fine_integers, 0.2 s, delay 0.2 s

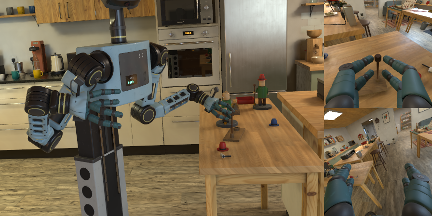R 286 -364 358, 75 64 -19, 56 -76 -33, 112, tips 19 -66 131, 19 66 131, -19 66 131, -19 -66 131. L 319 482 130, 88 -1 -47, -1 -100 -1, 19, tips 19 18 131, 19 -17 131, -19 -17 131, -19 17 131. Base. Camera 953 -1235 599, -49 84 -22, 87 49 -7
28577,-36410,35821,-19957,-3667,-14491,11170,1858,-6584,13116,1857,6569,13121,-1857,6569,13122,-1857,-6568,13122,31916,48216,12956,26890,-271,16236,1864,1862,1789,13068,1857,-1695,13092,-1857,-1671,13119,-1857,1660,13126,0,0,0

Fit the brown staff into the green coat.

28572,-36414,35820,-19954,-3674,-14496,11170,1858,-6583,13117,1857,6567,13123,-1857,6567,13123,-1857,-6567,13123,31913,48214,12959,26887,-267,16238,791,1862,1406,13072,1857,-1196,13146,-1857,-883,13119,-1857,880,13126,-11,14,1
